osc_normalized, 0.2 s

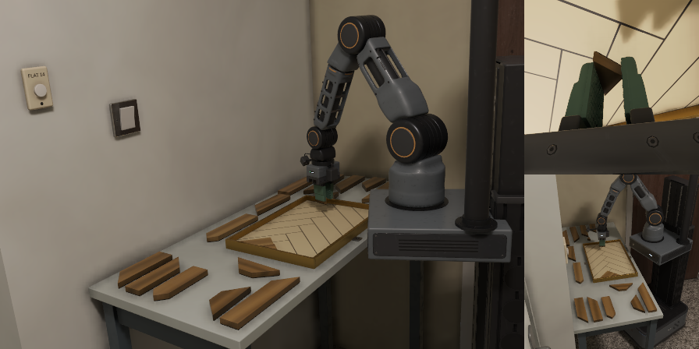R 324 -224 73, 1 0 -100, -61 -79 -1, 20. Base. Camera 145 1382 602, 22 -94 -27, -98 -21 -7

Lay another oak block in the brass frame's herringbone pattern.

[-0.265, -0.048, 0.000, -0.012, 0.001, -0.238, 0.79, 0.000, 0.000, 0.000]
